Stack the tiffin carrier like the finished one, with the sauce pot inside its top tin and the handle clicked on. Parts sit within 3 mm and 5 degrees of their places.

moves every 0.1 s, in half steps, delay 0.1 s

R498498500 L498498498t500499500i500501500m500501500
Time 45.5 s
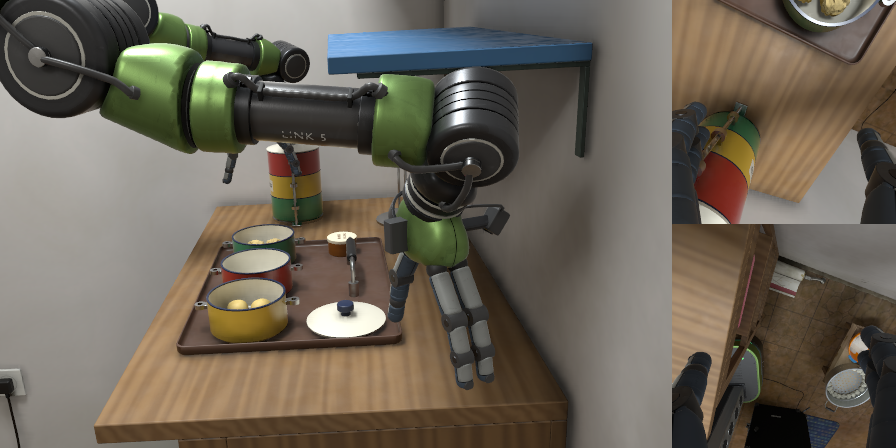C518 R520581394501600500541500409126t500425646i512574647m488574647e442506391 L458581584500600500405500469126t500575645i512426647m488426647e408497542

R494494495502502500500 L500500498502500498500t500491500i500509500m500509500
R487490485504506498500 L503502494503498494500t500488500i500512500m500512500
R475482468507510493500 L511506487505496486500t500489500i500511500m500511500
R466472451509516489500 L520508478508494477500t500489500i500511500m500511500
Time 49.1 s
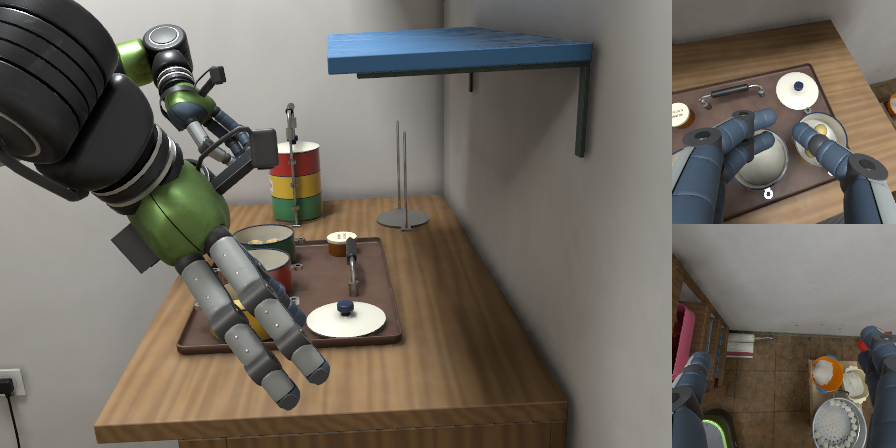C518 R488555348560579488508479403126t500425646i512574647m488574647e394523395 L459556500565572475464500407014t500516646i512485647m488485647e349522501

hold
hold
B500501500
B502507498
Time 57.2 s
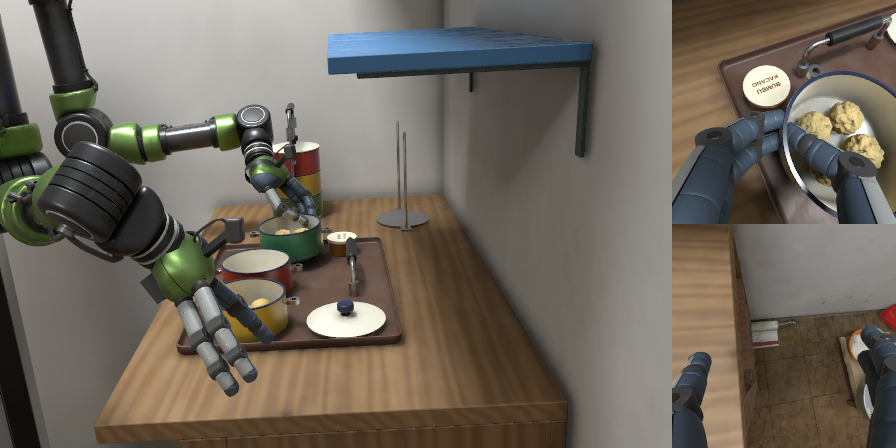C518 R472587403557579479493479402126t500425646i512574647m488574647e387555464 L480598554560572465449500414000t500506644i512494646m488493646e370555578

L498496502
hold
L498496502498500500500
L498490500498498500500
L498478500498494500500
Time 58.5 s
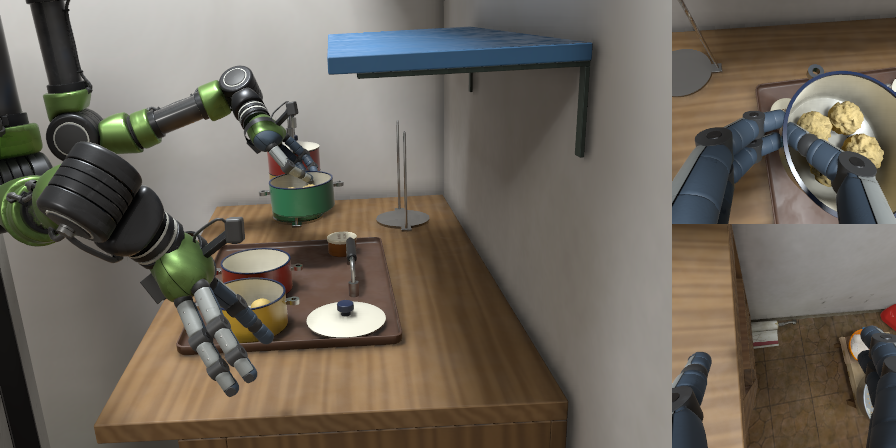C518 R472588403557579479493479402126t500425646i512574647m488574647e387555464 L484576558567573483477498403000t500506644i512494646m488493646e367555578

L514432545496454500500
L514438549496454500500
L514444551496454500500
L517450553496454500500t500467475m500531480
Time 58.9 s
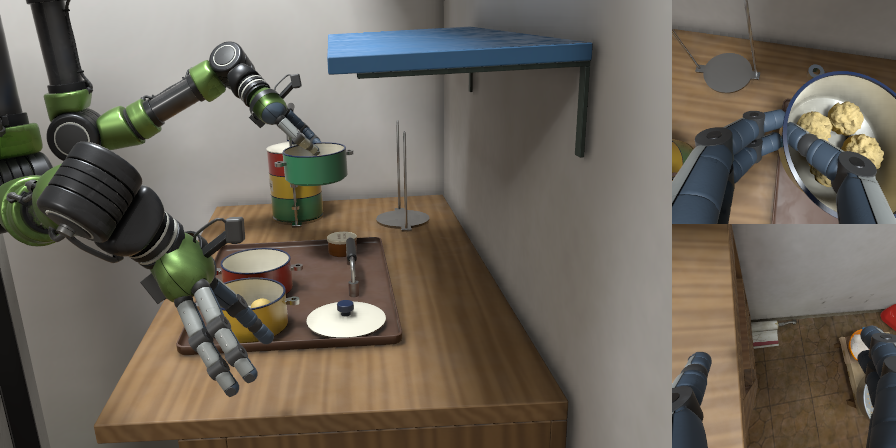C518 R472588403557579479493479402126t500425646i512574647m488574647e387555464 L487565566568573500505496400000t500506644i512494646m488493646e367555578

L519454555496454500500
L519458557498454500500
L521460558498454500500
L523462560498454500500
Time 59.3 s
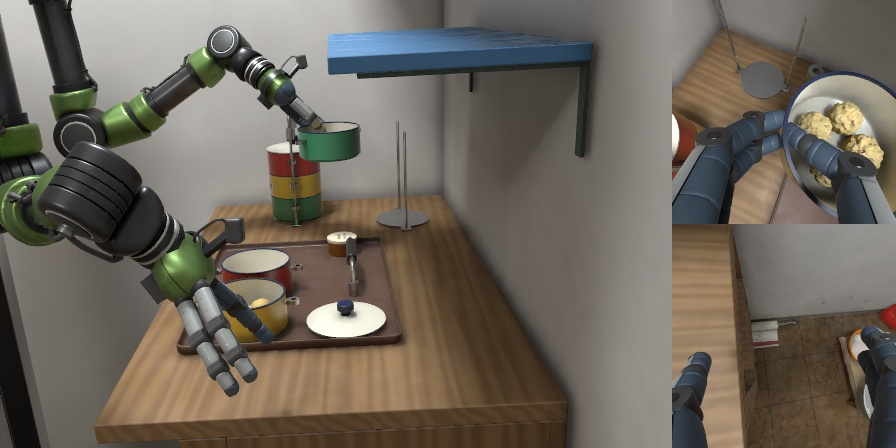C518 R472588403557579479493479402126t500425646i512574647m488574647e387555464 L491556577564574520535495406000t500506644i512494646m488493646e372555578

L527466560496454500500
L531470560496454500500
L537474559496454500500
L543476559498456500500
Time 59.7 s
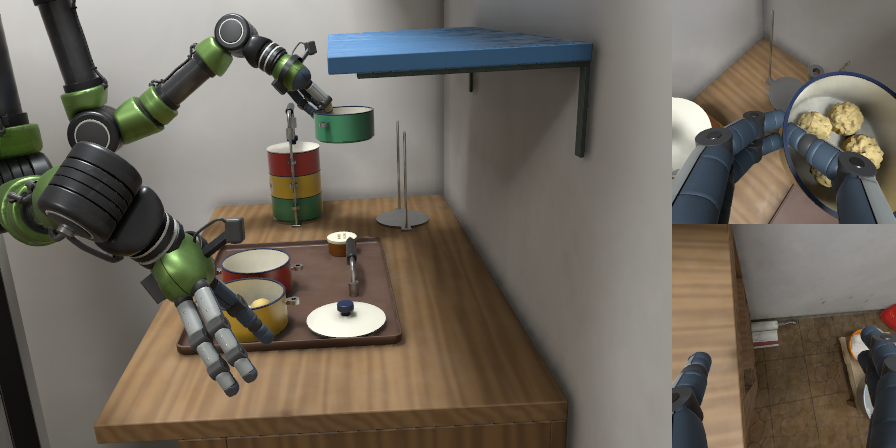C518 R472588403557579479493479402126t500425646i512574647m488574647e387555464 L495552586557575533556494417000t500506644i512494646m488493646e379554578

L551480556498456500500
L559484555498454500500
L567488551498454500500
L574492546498456500500
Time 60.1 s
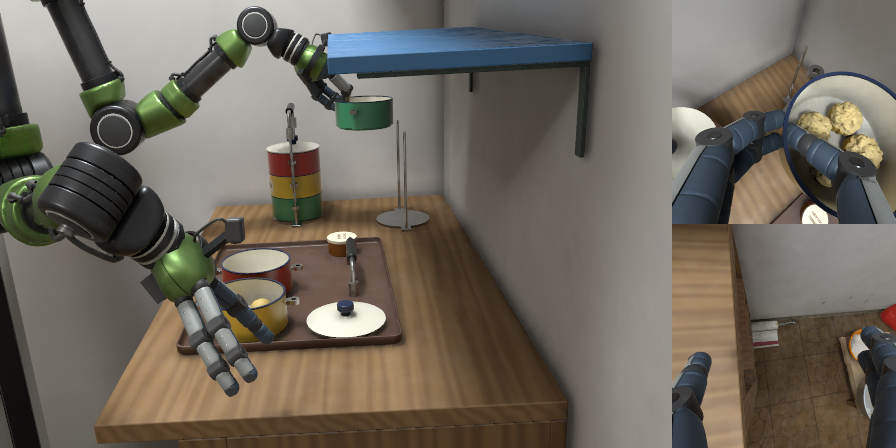C518 R472588403557579479493479402126t500425646i512574647m488574647e387555464 L505548598544576548578494438000t500506644i512494646m488493646e394551579

L575498538498462500500
L569508528498468500500
L550522518498476498500
L525538510
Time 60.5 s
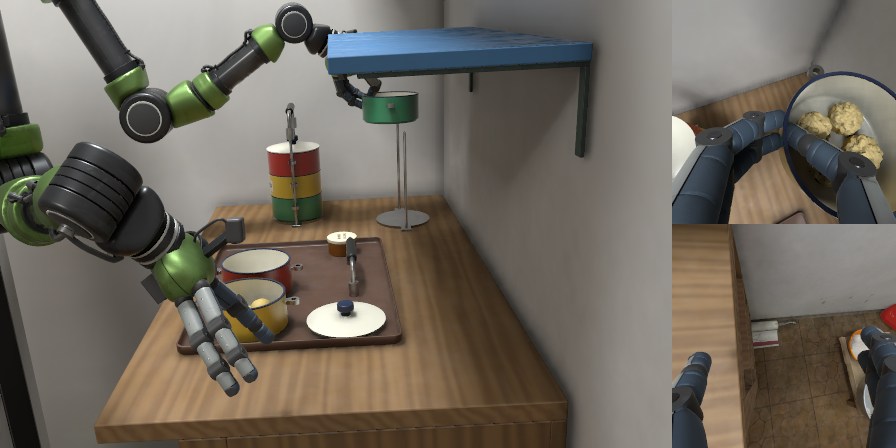C518 R472588403557579479493479402126t500425646i512574647m488574647e386555464 L516549604532577555589494456000t500506644i512494646m488493646e406546579

L506546503t500467476m500532479
L498546502
L496534500
hold
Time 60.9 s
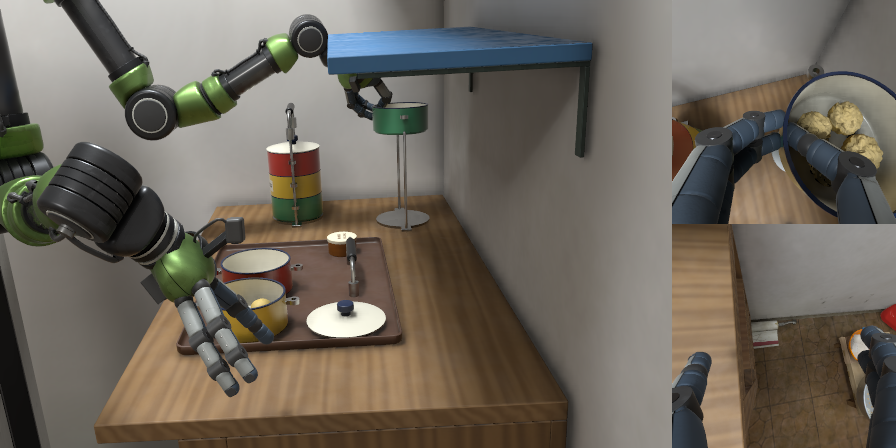C518 R472588403557579479493479402126t500425646i512574647m488574647e386555464 L520556605529577557592494461000t500506644i512494646m488493646e407546579

hold
hold
hold
hold
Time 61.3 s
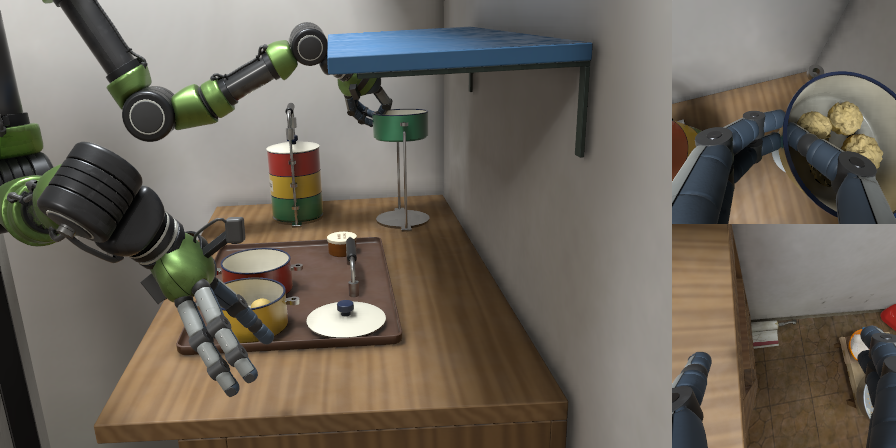C518 R472588403557579479493479402126t500425646i512574647m488574647e386555464 L520559605530577557592493461000t500506644i512494646m488493646e406546579

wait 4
L498502498500500498500
L498508496
L498514496
L498518498
L498524500
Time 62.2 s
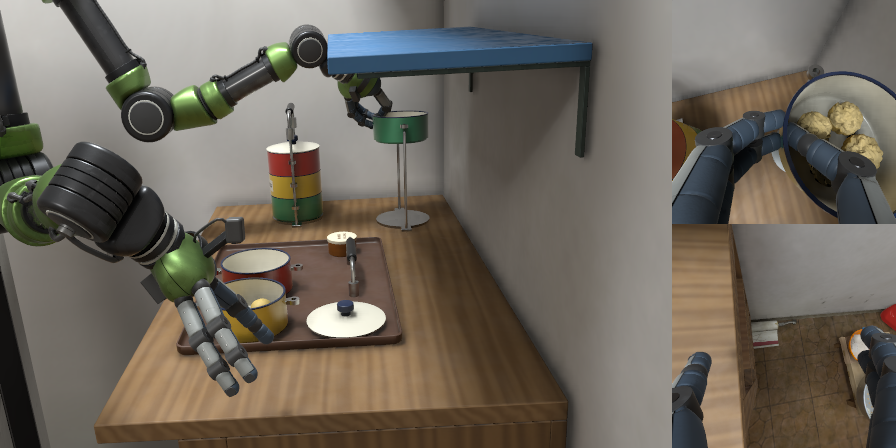C518 R472588403557579479493479402126t500425646i512574647m488574647e386555464 L520560605530577557592493461000t500506644i512494646m488493646e405547578

L496530502
L496546502500500498500
L496564500
L496586500
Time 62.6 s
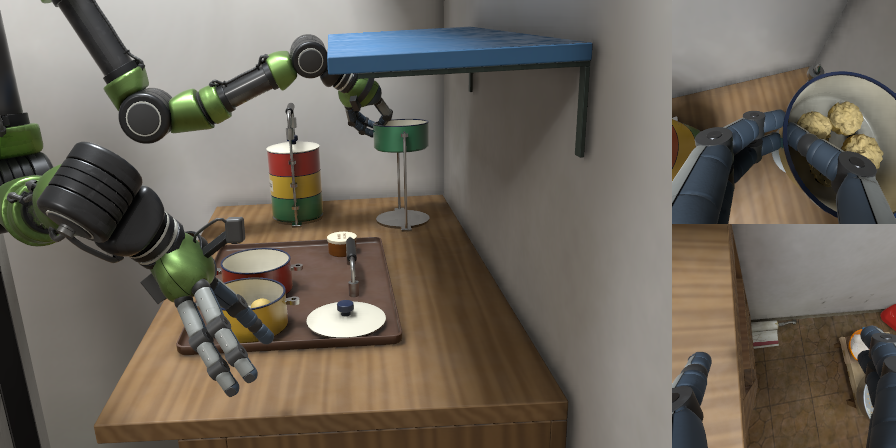C518 R472588403557579479493479402126t500425646i512574647m488574647e386555464 L520565605530577557592493461000t500506644i512494646m488493646e404547578

L498600500502502498500
L498610500
L496612500504500498500
L496604498504500498500
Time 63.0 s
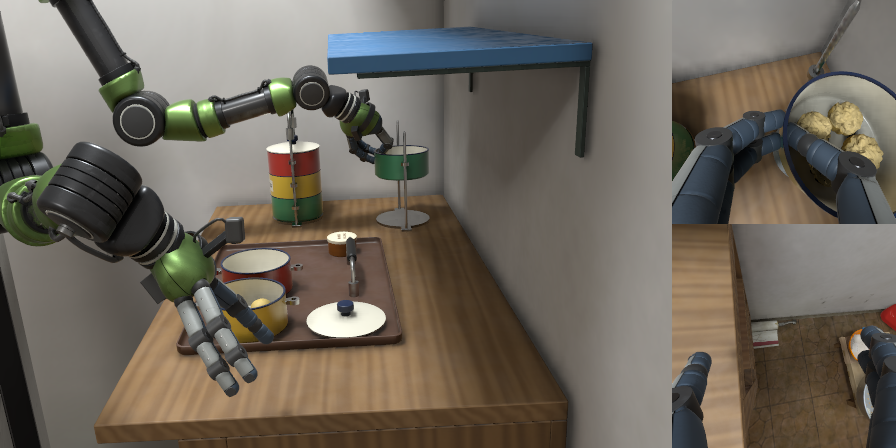C518 R472588403557579479493479402126t500425646i512574647m488574647e386555464 L520585605530576558592493460000t500506644i512494646m488493646e400549578

L498590498504500498500
L498570498504500498500m500533478
L498550500
L498534500
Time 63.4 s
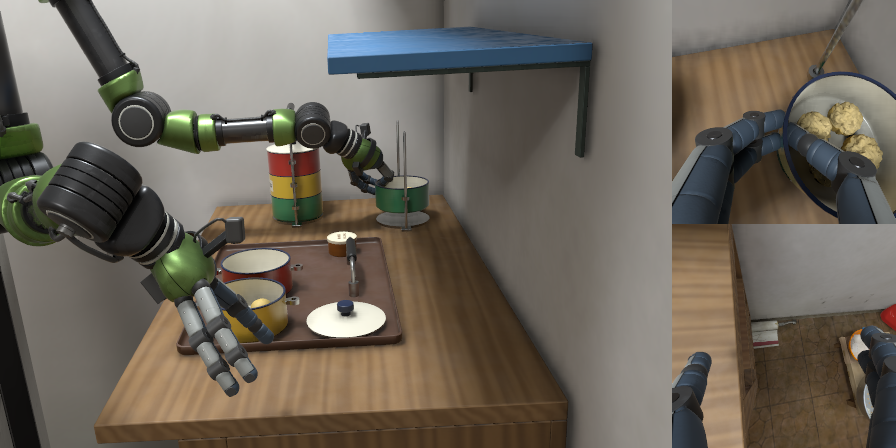C518 R472588403557579479493479402126t500425646i512574647m488574647e386555464 L520599605530574560592494461000t500506644i512494646m488493646e401549578

L496522500
L496512500
hold
hold
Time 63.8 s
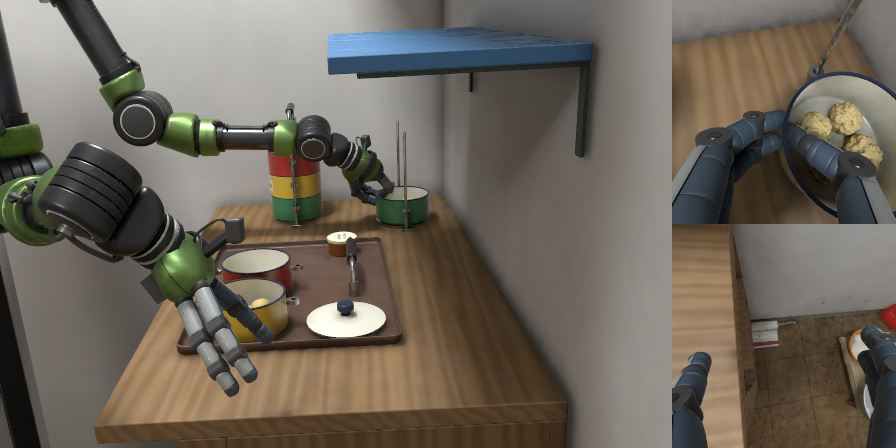C518 R472588403557579479493479402126t500425646i512574647m488574647e386555464 L520604605531574560592494461000t500506644i512494646m488493646e401548578

hold
L498498500500500500500t500474484i500521489m500526485
Lt500491496i500508497m500510496
Lt500501500i500499500m500499500
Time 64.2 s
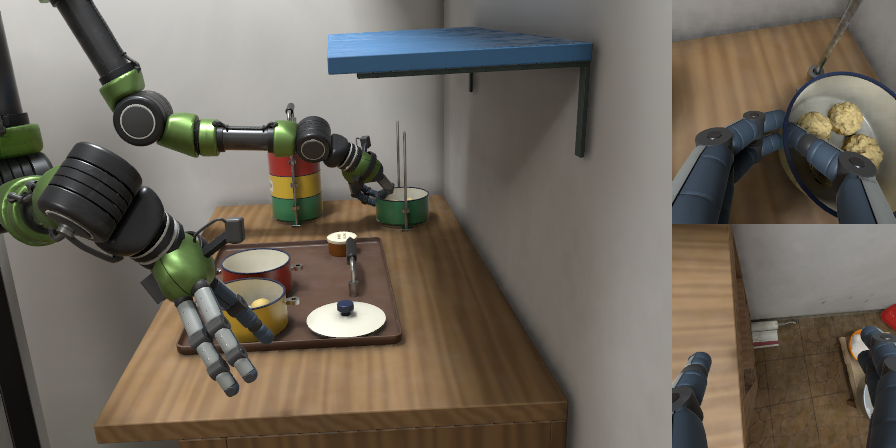C518 R472588403557579479493479402126t500425646i512574647m488574647e386555464 L520604605530574560592494461000t500506644i512494646m488493646e401548578

Lt500502500i500498500m500498500
Lt500502500i500497500m500497500
Lt500503499i500496499m500496499
Lt500505500i500495500m500495500
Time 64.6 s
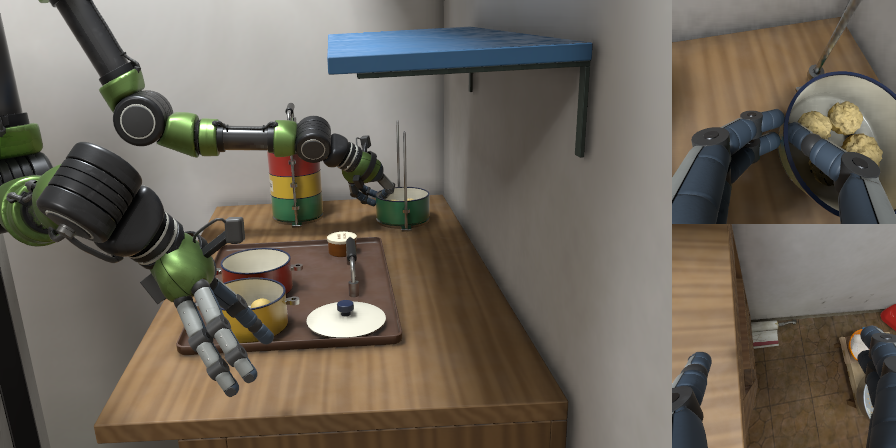C518 R472588403557579479493479402126t500425646i512574647m488574647e386555464 L520604605530574560592494461002t500510645i512491646m488490646e401548578

Lt500505500m500496500
L498496500t500504501i500497501
L498484500i500498501
L498470500500502500500
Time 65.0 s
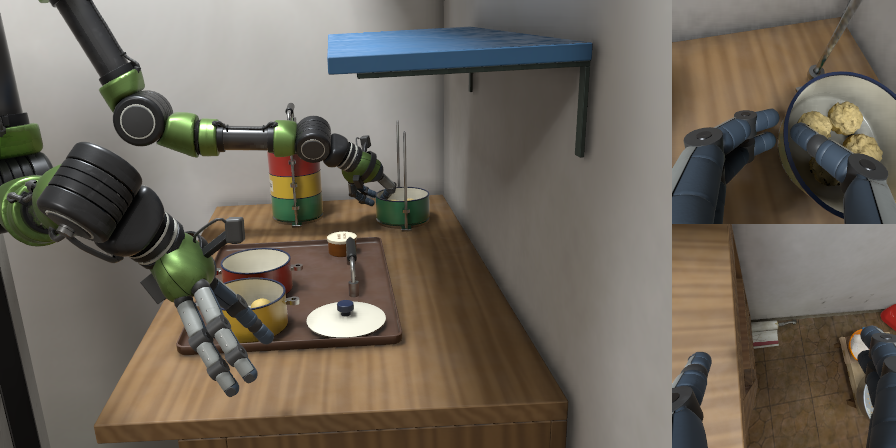C518 R472588403557579479493479402126t500425646i512574647m488574647e386555464 L520604605530574560592494461011t500515645i512487646m488486646e401548578

L495456490500504502500
L488448477500508504500t500505500i500495500m500495500
L477450446499516506500t500513500i500486500m500487500
L465458421499524508500t500521500i500479500m500479500
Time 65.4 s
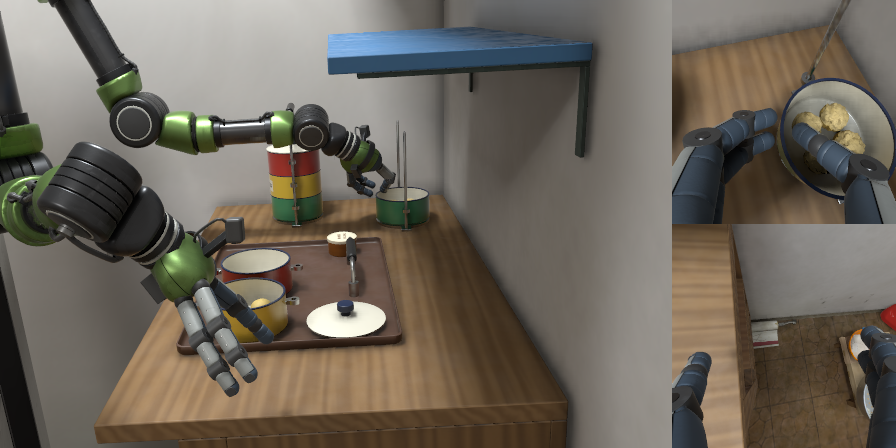C518 R472588403557579479493479402126t500425646i512574647m488574647e386555464 L519597602531574559591495458016t500517645i512484647m488484646e400549577

L453466400497534512500t500526500i500474500m500474500
L446468390499540514500t500528500i500472500m500472500
L442472389497544516500t500528500i500471500m500471500
R498498502 L443476393498544518500t500528500i500472500m500471500
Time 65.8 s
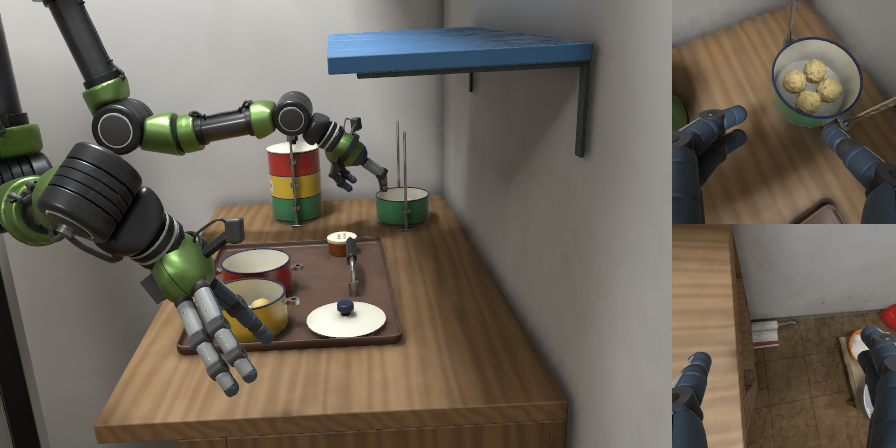C518 R472588403557579479493479402126t500425646i512574647m488574647e386555464 L512591585537577552581501441075t500547646i512455647m488455647e392552575

L445478398498544518500t500521501i500479500m500480501
L447482400498546518500t500515499i500484499m500485499
L448486404498546518500
L450488406497546516500
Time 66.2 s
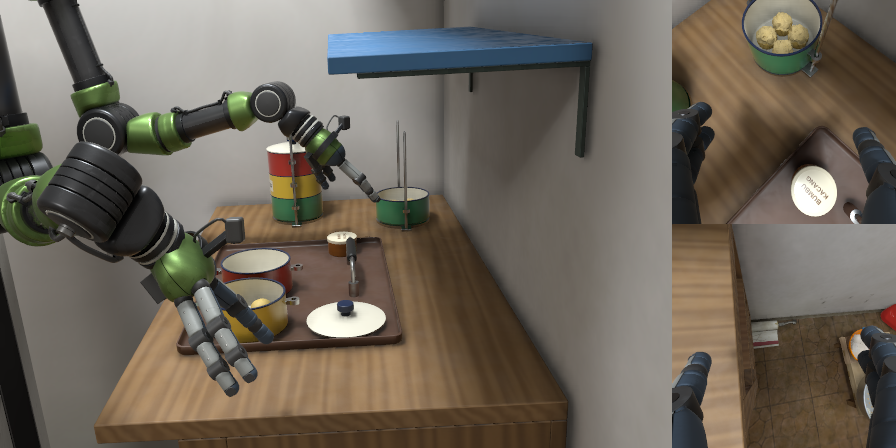C518 R472588403557579479493479402126t500425646i512574647m488574647e386555464 L501587564541582539559509419126t500573646i512427647m488428647e384553574

L452490408497544516500
L452494408496544518500t500501500m500499500
L454496410496544518500
L456498411498546518500
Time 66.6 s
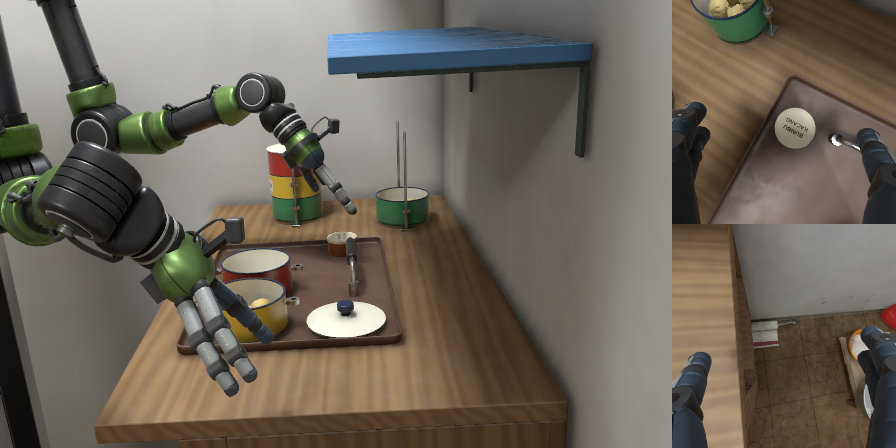C518 R472588403557579479493479402126t500425646i512574647m488574647e386555464 L494586550542586528538512408126t500575645i512426647m488426646e383554573

L458500409497546516500
L458502409498546518500
L458504409496544518500
L460506407496544518500
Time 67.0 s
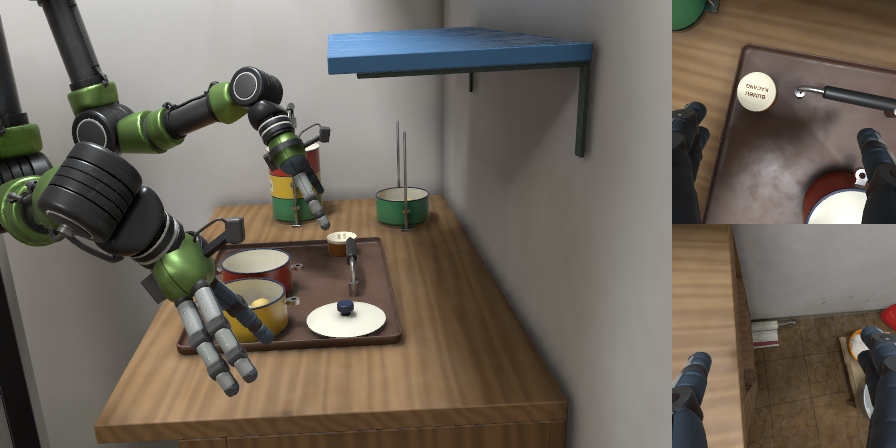C518 R472588403557579479493479402126t500425646i512574647m488574647e386555464 L486587532538591515507513401126t500575645i512426647m488426646e385553570

L460508407497544516500
L460510403497546516500
L459510401497546516500
L457510399498544518500
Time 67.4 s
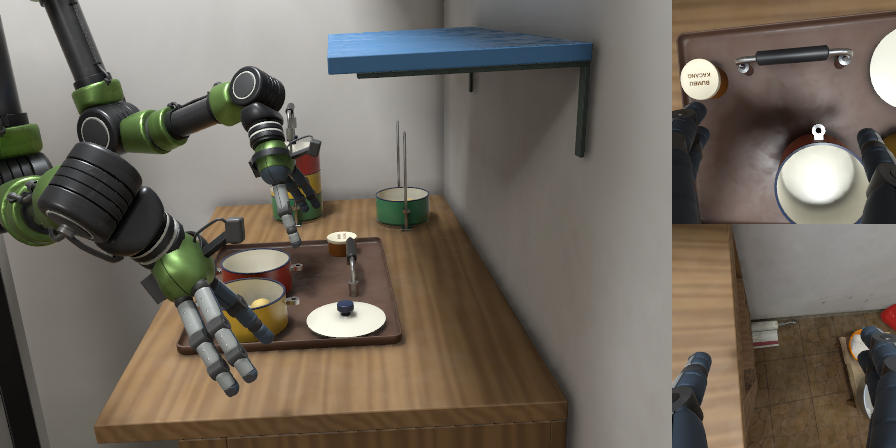C518 R472588403557579479493479402126t500425646i512574647m488574647e386555464 L481589517532594505482512402126t500575645i512426647m488426646e388552567

L455512395498544518500
L453512392496544518500
L448512386496544518500
L446508384497544516500
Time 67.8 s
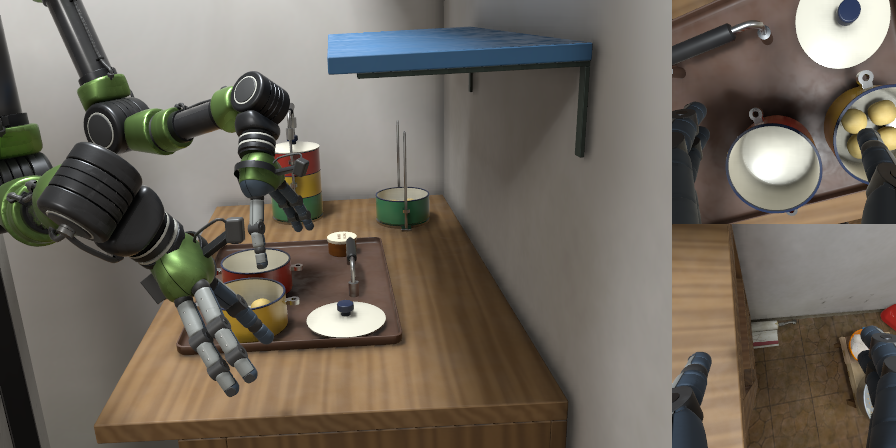C518 R472588403557579479493479402126t500425646i512574647m488574647e386555464 L472591496521598496453506412126t500575645i512426647m488426646e396548559

L444504390497538514500
L446502404497532512500
L454502428497524510500
L464502451499516506500
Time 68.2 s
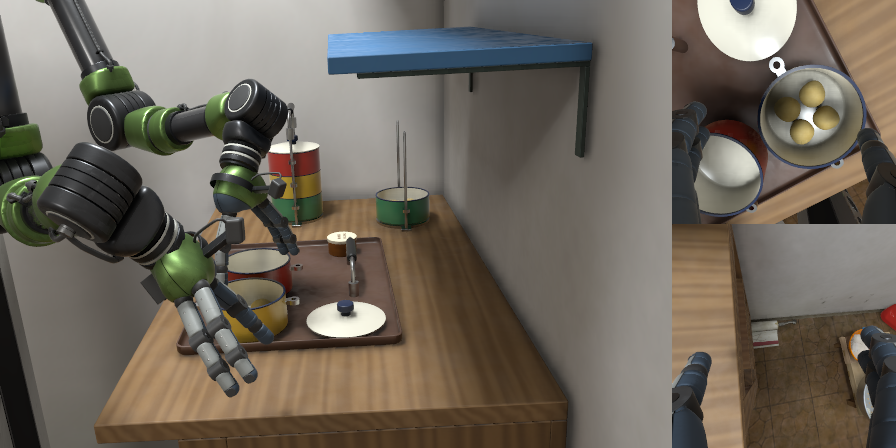C518 R472588403557579479493479402126t500425646i512574647m488574647e386555464 L464592480513599492437502422126t500575645i512426647m488426646e399545552

L478502476
hold
hold
hold
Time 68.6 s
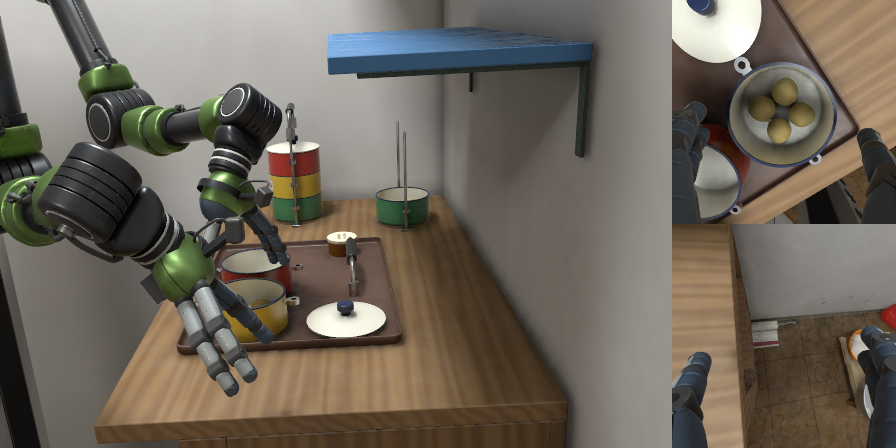C518 R472588403557579479493479402126t500425646i512574647m488574647e386555464 L460593475510599491433500425126t500575645i512426647m488426646e400544549

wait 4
L500500502
hold
hold
L498498500
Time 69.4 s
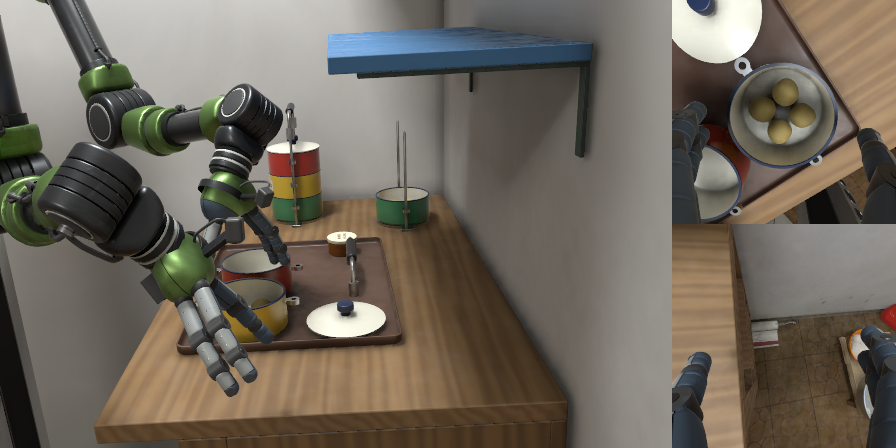C518 R472588403557579479493479402126t500425646i512574647m488574647e386555464 L461593475510599491433500425126t500575645i512426647m488426646e400544549

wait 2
L496510502
L496524502
L496540502
L498550502
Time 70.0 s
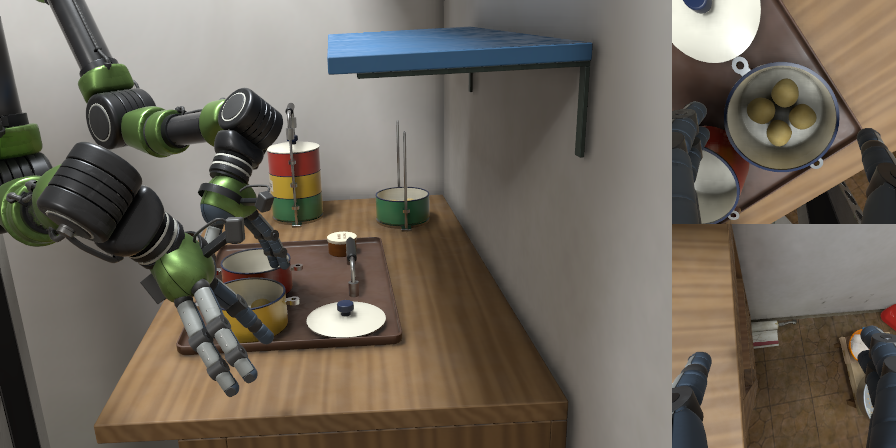C518 R472588403557579479493479402126t500425646i512574647m488574647e386555464 L460595475510599491433500425126t500575645i512426647m488426646e400544549

L498546502
L498538502
L498522502
hold
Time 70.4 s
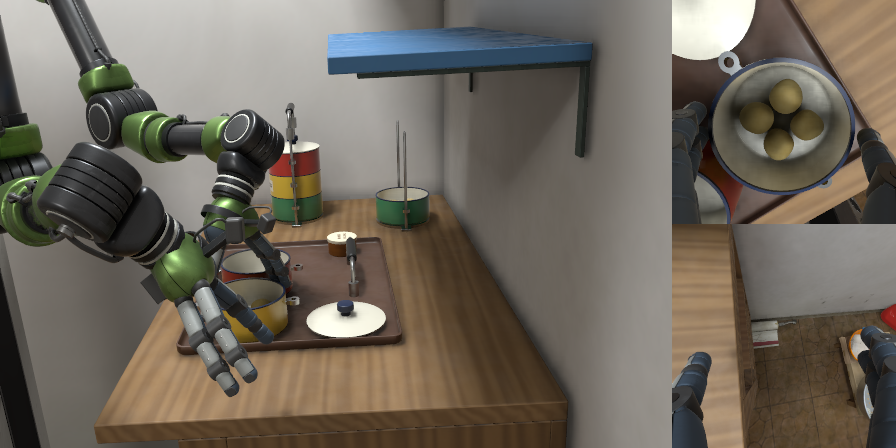C518 R472588403557579479493479402126t500425646i512574647m488574647e386555464 L460603475510599491433500425126t500575645i512426647m488426646e400544549

hold
Lt500495500i500505500m500504500
Lt500494500m500505500
Li500505500m500505500
Lt500495500i500504500m500505500
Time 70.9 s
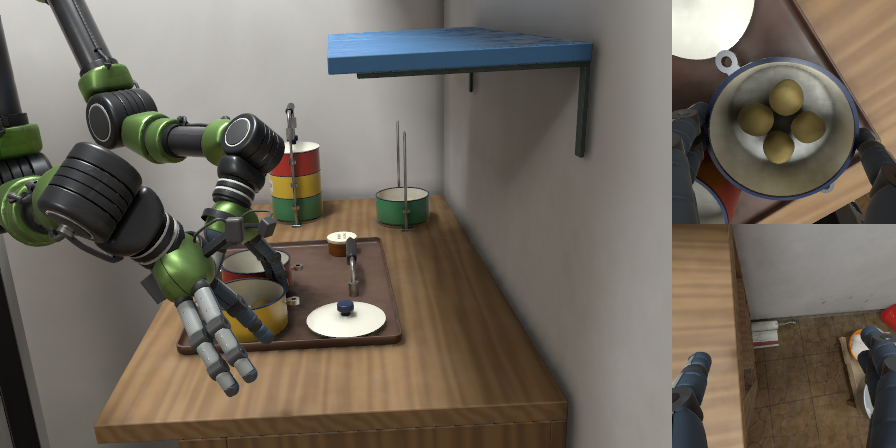C518 R472588403557579479493479402126t500425646i512574647m488574647e386555464 L460604475510599491433500425122t500570645i512431647m488431647e400544549

Lt500495500i500504500m500505500
Lt500497500i500504500m500505500
Lt500491503i500506502m500506502
Lt500472504i500521504m500521504
Lt500453500i500535503m500535503
Lt500449497i500540502m500541502
L498496500i500543501m500543501
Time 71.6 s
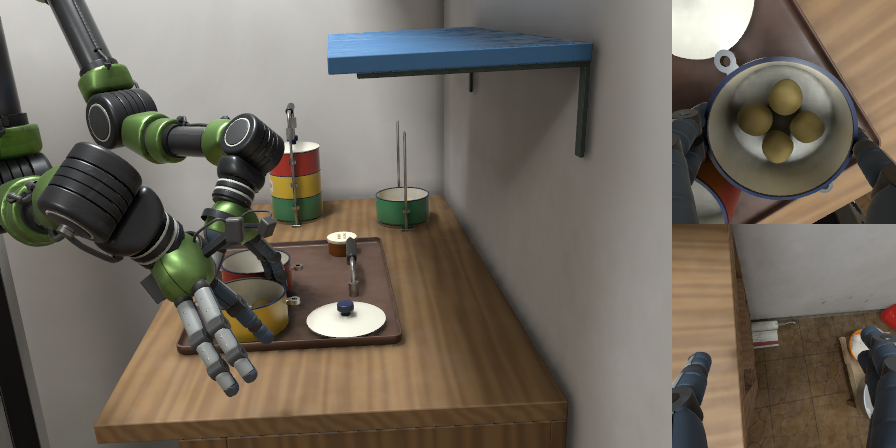C518 R472588403557579479493479402126t500425646i512574647m488574647e386555464 L460604475511599491433500425112t500562646i512433647m488433647e400544549

L498484500m500544501
L498472500
L498460502
L496458502
L498468502
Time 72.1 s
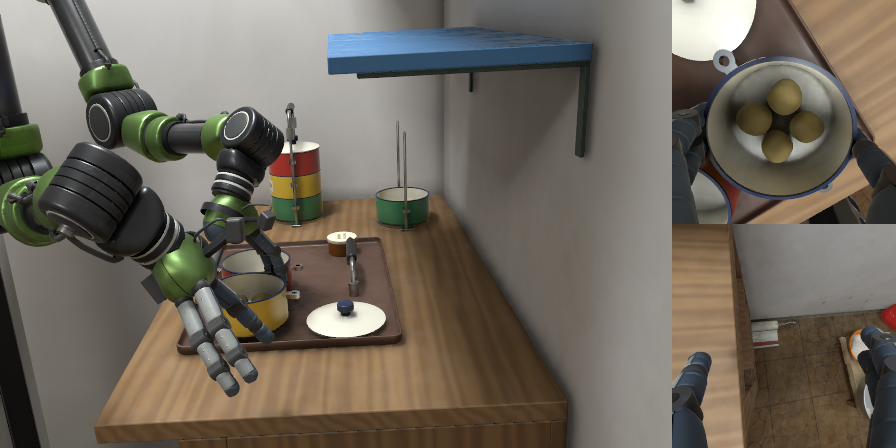C518 R472588403557579479493479402126t500425646i512574647m488574647e386555464 L460601475510599491433500425112t500563646i512433647m488433647e400544549

hold
hold
hold
hold
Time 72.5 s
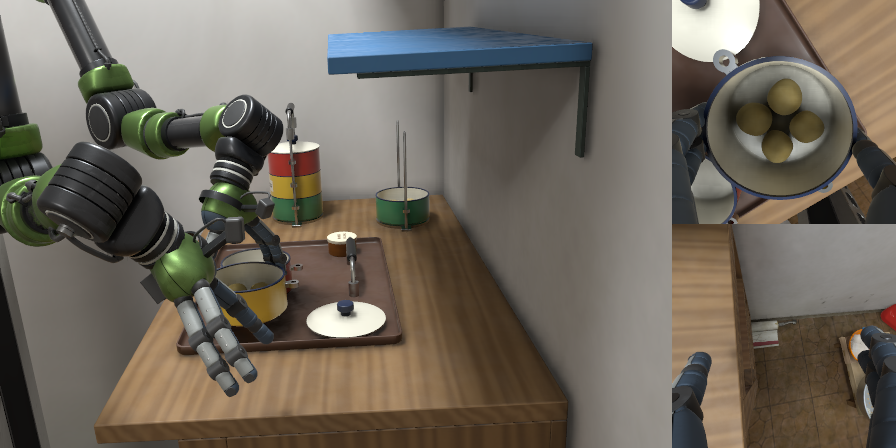C518 R472588403557579479493479402126t500425646i512574647m488574647e386555464 L460597475510599491433500425112t500563646i512433647m488433647e400544549

L494484501500496500500
L492468501500492500500
L493448507500482500500
L498434520500474500500
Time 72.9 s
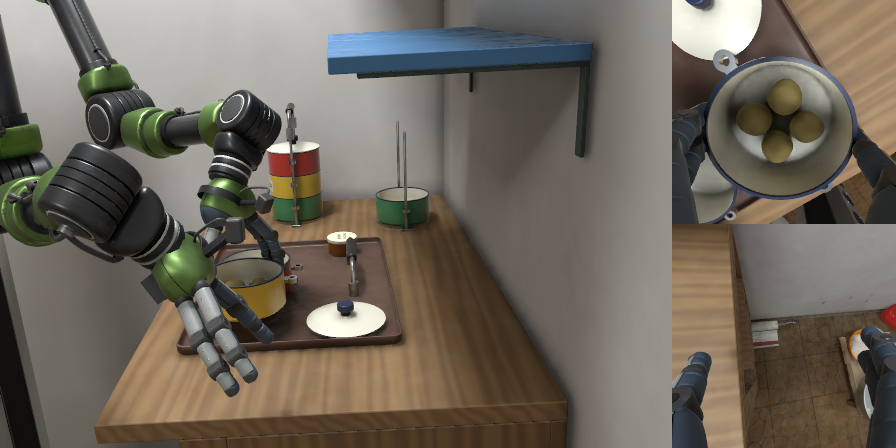C518 R472588403557579479493479402126t500425646i512574647m488574647e386555464 L460594475511599491436500424112t500563646i512433647m488433647e400544549

L510434543500466500500
L522444566500462500500
L531458584500458500500
L534470591500456500500
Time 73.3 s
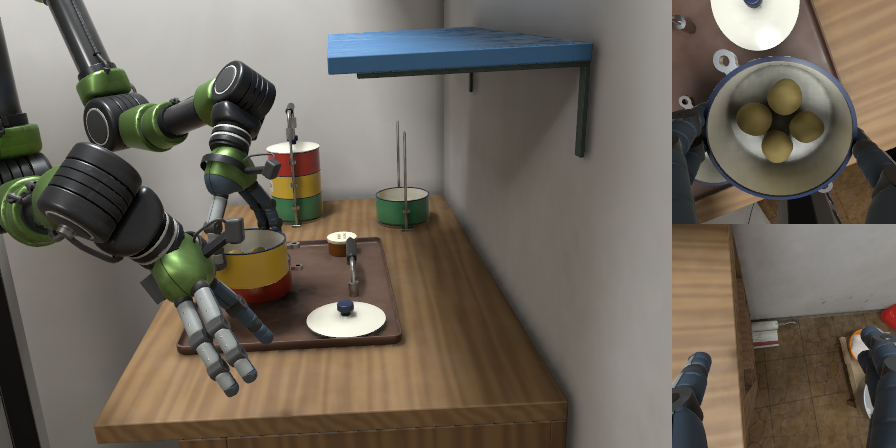C518 R472588403557579479493479402126t500425646i512574647m488574647e386555464 L462584482512599493452500412112t500563646i512433647m488433647e397546552

L534478593500454500500
L532484596500454500500
L530488596502452500500
L528490598502454500500
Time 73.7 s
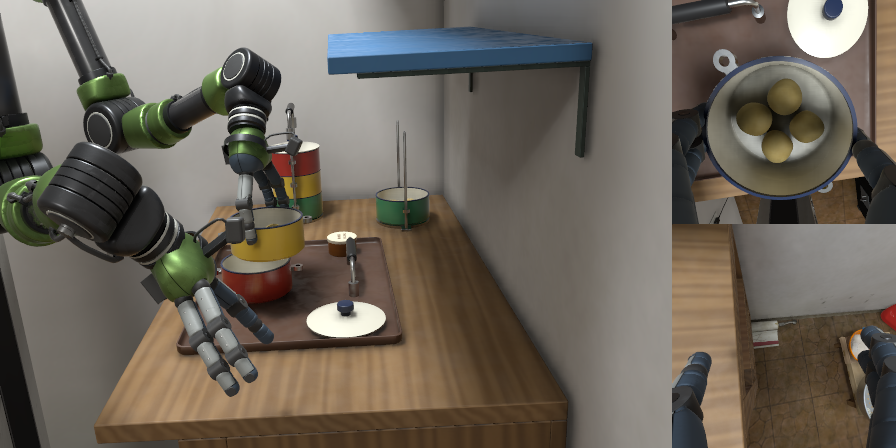C518 R472588403557579479493479402126t500425646i512574647m488574647e386555464 L468581498513599497478500403112t500563646i512433647m488433647e394549560

L527492600502454500500
L527492602500454500500
L527492608500454500500
L528492612502454500500
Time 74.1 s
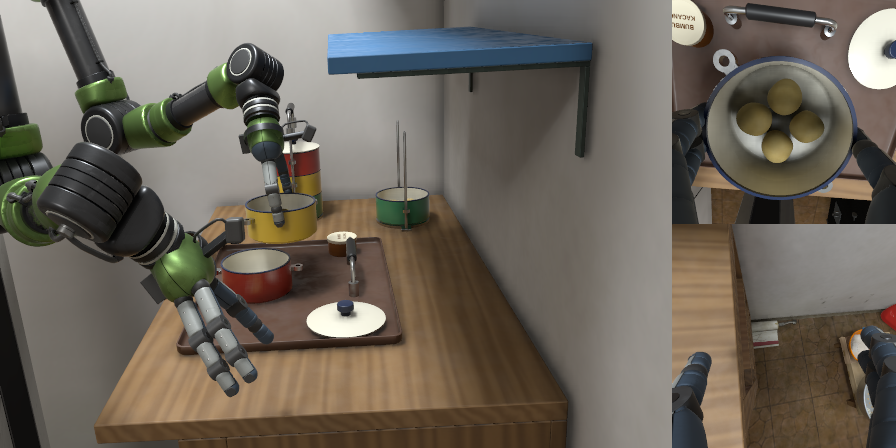C518 R472588403557579479493479402126t500425646i512574647m488574647e386555464 L474580516513599501505500400112t500563646i512433647m488433647e391551566

L528490618502454500500
L529488622502454500500
L529486626502456500500
L527484628502458500500
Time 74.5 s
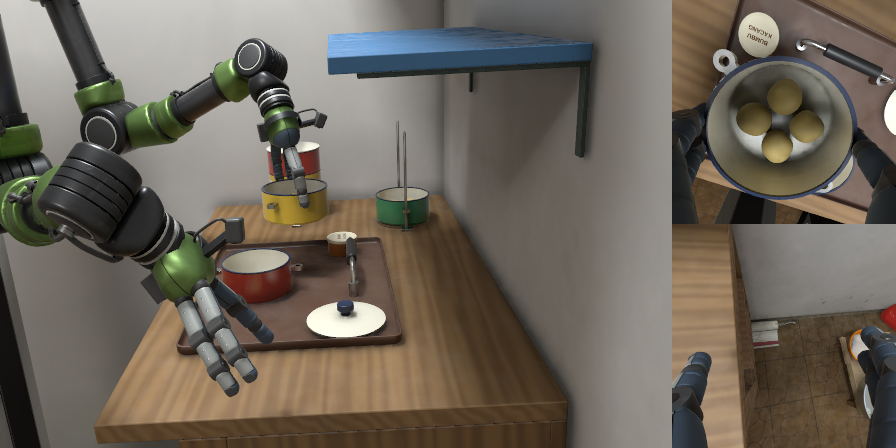C518 R472588403557579479493479402126t500425646i512574647m488574647e386555464 L479578536512599504532500405112t500563646i512433647m488433647e388552571

L529480628502462498500
L531476628502464498500
L535470625502468500500
L539466623500472500500
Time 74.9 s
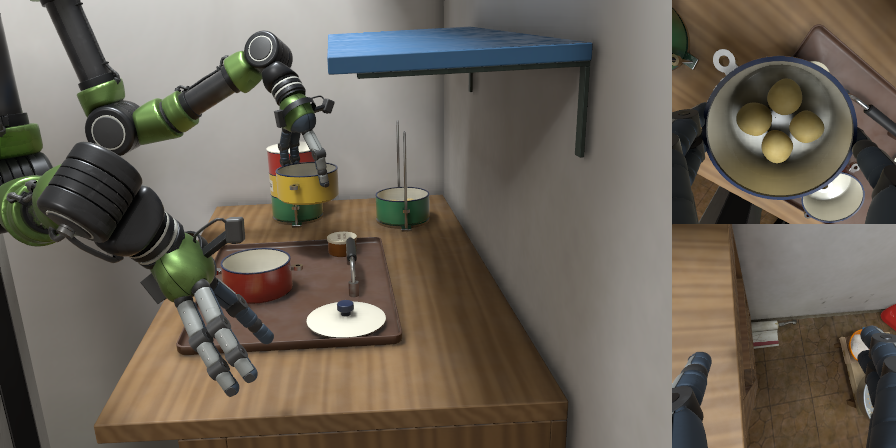C518 R472588403557579479493479402126t500425646i512574647m488574647e386555464 L484575558511599507553501415112t500562646i512433647m488433647e389552575

L546460616500476500500
L552456612502478500500
L561448605502480500500
L568442597502482500500
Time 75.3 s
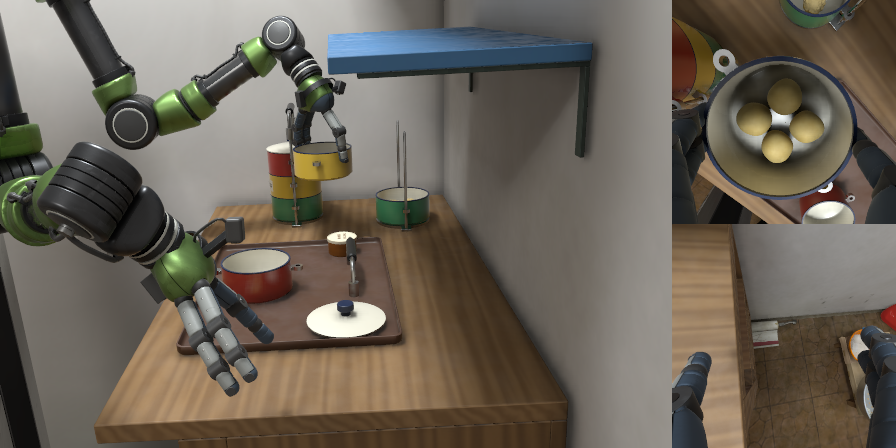C518 R472588403557579479493479402126t500425646i512574647m488574647e386555464 L493569578509599509565501424112t500562646i512433647m488433647e396550580

L580438586500486500500
L589436573500488500500
L599436560502490498500
L604438547502492498500
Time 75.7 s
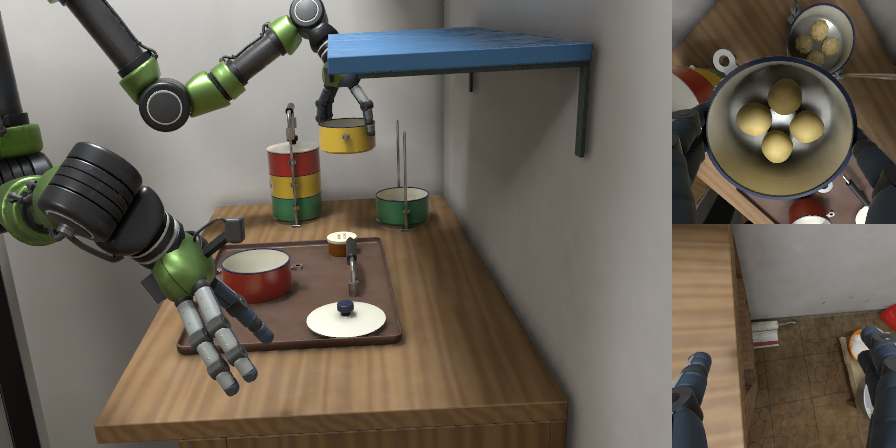C518 R472587403557579479493479402126t500425646i512574647m488574647e386555464 L507559592508599509571501430112t500562646i512433647m488433647e411543585

L607444535502494498500
L607450525500494500500
L594464516
L575482508
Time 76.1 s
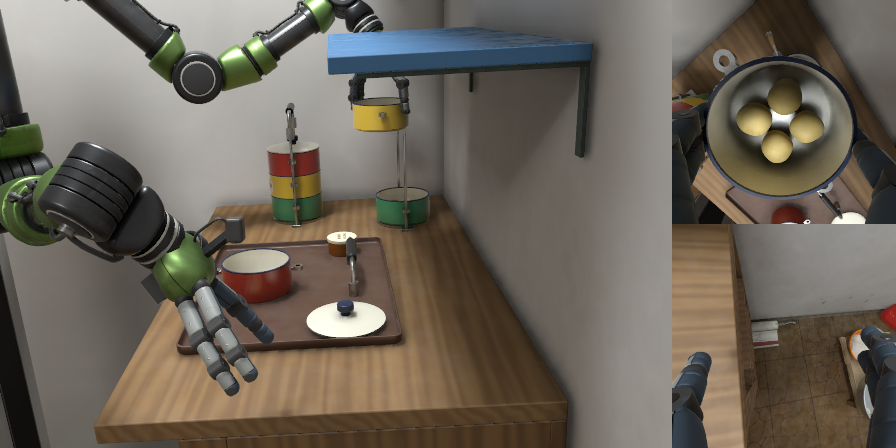C518 R472588403557579479493479402126t500425646i512574647m488574647e386555464 L526550598507599510574502433112t500563646i512433647m488433647e428530590

L544512502
L518536500
L502544500
L498542500
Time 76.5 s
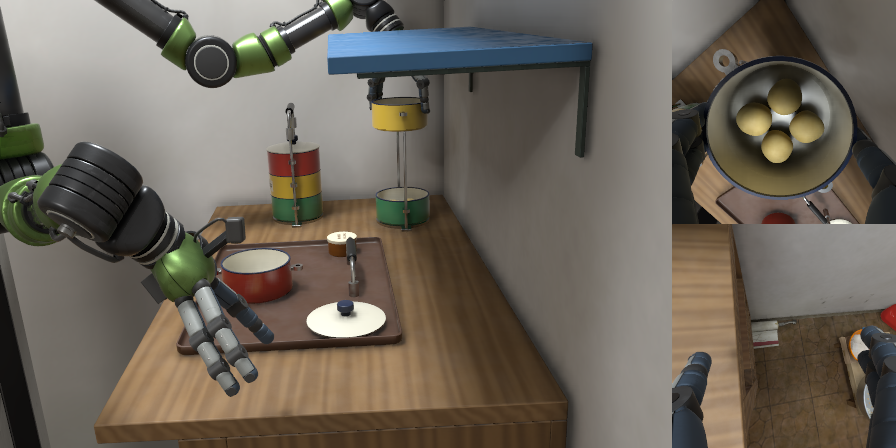C518 R472588403557579479493479402126t500425646i512574647m488574647e386555464 L534553599507599510574502433112t500563646i512433647m488433647e436523590

L498526500
hold
L496500500500500498500t500453497i500545501m500545501
hold
